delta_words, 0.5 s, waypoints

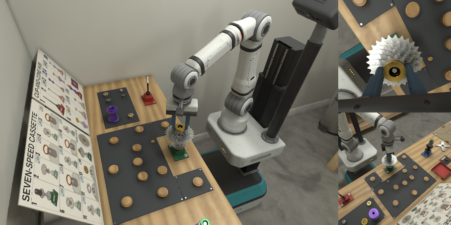R 59 607 618, 0 100 0, -100 0 7, 38. Camera 762, 2 66 75, 100 -3 0

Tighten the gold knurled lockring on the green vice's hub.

R right 0 ccw 1 open 15
